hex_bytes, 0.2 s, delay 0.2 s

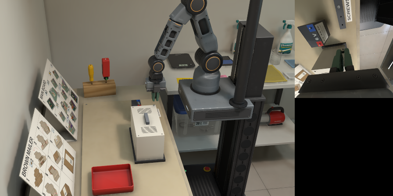R 56 950 1561, 0 100 -1, 99 0 14, 8. Base. Camera 1920, 1 52 85, 100 -2 0

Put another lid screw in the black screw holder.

90A8169F0800800800FFF800800800
